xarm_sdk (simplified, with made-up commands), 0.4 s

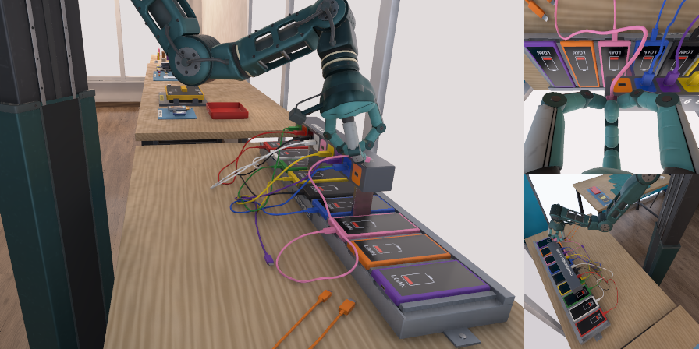R 605 -12 192, 33 20 -92, -6 98 19, 12, tips 0 -17 137, 15 9 137, 7 -4 126. Base. Camera 631 -717 412, -27 89 -36, 95 30 4
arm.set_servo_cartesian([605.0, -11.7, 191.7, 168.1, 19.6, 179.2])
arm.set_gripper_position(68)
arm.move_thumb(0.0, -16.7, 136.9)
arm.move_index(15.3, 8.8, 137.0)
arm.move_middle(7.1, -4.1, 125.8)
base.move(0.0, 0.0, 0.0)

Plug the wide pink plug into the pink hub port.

arm.set_servo_cartesian([611.3, -7.8, 185.0, 169.4, 17.8, 181.1])
arm.set_gripper_position(0)
arm.move_thumb(0.0, -9.7, 131.9)
arm.move_index(5.3, 3.8, 131.0)
arm.move_middle(0.0, 0.0, 131.8)
base.move(-0.1, 0.0, 0.0)
